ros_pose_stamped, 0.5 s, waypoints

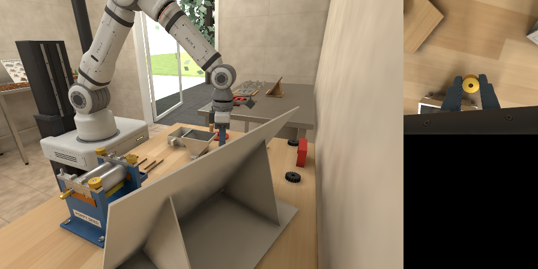R 571 78 927, 0 1 -100, 29 -96 -1, 24. Base. Camera 786 -554 1245, -39 83 -39, 91 41 -2
pose: {position: {x: 0.5712, y: 0.0780, z: 0.9266}, orientation: {x: -0.989, y: -0.147, z: 0.000, w: 0.003}}
gripper: {position: 0.0236}
base: {forward: 0.0000, left: 0.0000, turn_left: 0.000}

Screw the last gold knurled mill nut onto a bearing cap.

pose: {position: {x: 0.5078, y: -0.0553, z: 1.0153}, orientation: {x: -0.896, y: -0.444, z: 0.002, w: 0.004}}
gripper: {position: 0.0003}
